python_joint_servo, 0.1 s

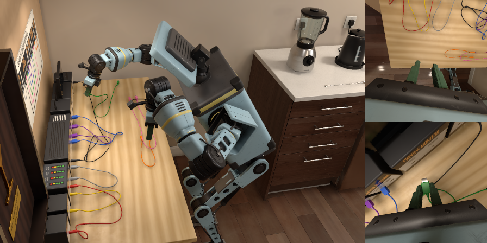R joints 121 52 -83 83 72 -85 56, 648 -397 103, 31 -15 -94, -43 -90 0, 19. L joints 147 58 -71 113 115 -115 50, 410 287 320, 13 -3 -99, -22 -98 0, 31. Torso joints 333. Base. Camera 566 1364 1184, -20 -78 -59, -97 22 5
right.servo_j([2.113, 0.906, -1.446, 1.445, 1.252, -1.485, 0.977])
right.gripper.move(0.019)
left.servo_j([2.572, 1.015, -1.241, 1.973, 2.005, -2.003, 0.873])
left.gripper.move(0.031)
torso.move(0.333)
base.move(0.000, 0.000, 0.000)

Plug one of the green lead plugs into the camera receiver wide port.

right.servo_j([2.120, 0.821, -1.464, 1.385, 1.304, -1.409, 0.754])
right.gripper.move(0.010)
left.servo_j([2.574, 1.014, -1.240, 1.972, 2.006, -2.004, 0.875])
